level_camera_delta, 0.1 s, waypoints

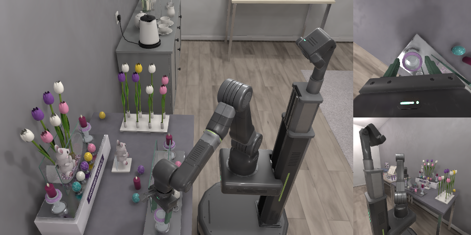R -77 1012 629, -13 99 -11, -66 0 75, 68. Base. Camera 1123, -1 64 77, 100 1 0

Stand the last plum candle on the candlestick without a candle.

R499472500499501501500 B500500500
